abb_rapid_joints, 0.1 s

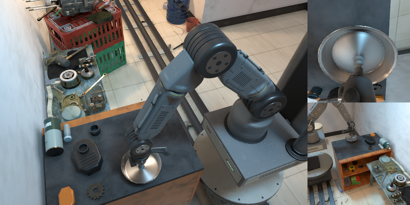R joints 3 38 2 116 -2 26 0, 479 -13 108, 0 0 -100, 0 100 0, 0. Torso joints 136. Base. Camera 564 365 946, -22 -60 -77, -94 33 0
MoveAbsJ [3.1,38.1,1.5,115.9,-2.1,26.2,0.0], vmax, fine, tool0;
g_MoveTo 0.0;
Set_torso [136.4];
Set_base [0.0,0.0,0.0];

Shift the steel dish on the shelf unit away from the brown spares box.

MoveAbsJ [3.0,39.5,1.4,115.5,-2.2,25.1,0.1], vmax, fine, tool0;
